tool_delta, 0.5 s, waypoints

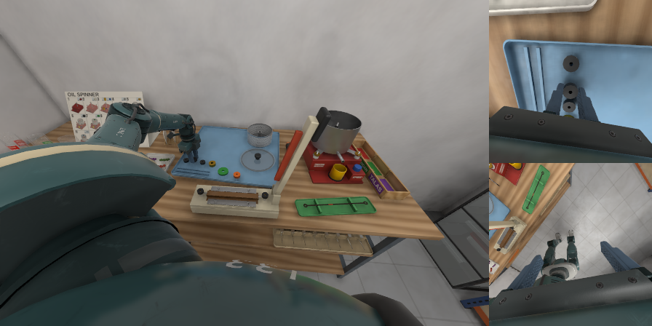R 365 34 58, 0 100 0, 77 0 -63, 110. L -257 549 626, 0 100 0, 35 0 94, 26. Base. Head 39 43. Camera 1421, 0 68 73, 100 0 0

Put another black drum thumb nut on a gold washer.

R500500500 L399484353501500500475 B500500500 E500500
